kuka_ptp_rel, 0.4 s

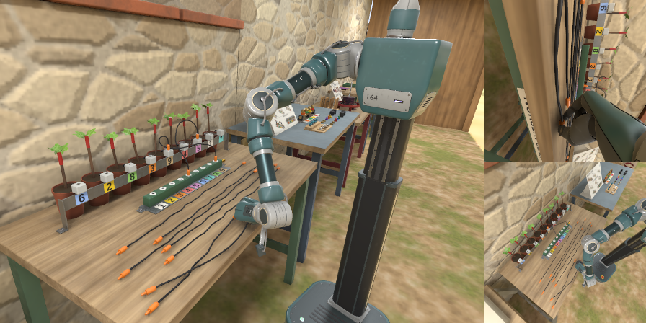R joints 66 17 -129 68 -104 103 -67, 379 -237 11, -72 -35 -60, 41 -91 3, 0, tips 14 38 124, 15 60 127, 7 44 71, -10 40 62, -21 39 56. Torso joints 828. Base. Camera 1036 319 558, -68 -63 -37, -70 72 6

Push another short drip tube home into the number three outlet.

PTP_REL {A1 1.74, A2 1.52, A3 0.36, A4 3.23, A5 0.45, A6 0.86, A7 1.30}
SET_thumb({thumb_x -0.3, thumb_y -0.9, thumb_z 0.6})
SET_index({index_x -0.4, index_y 1.0, index_z 0.8})
SET_middle({middle_x 0.0, middle_y 0.1, middle_z -2.5})
SET_ring({ring_x 0.1, ring_y 0.4, ring_z -2.9})
SET_little({little_x -0.6, little_y -0.1, little_z -1.6})
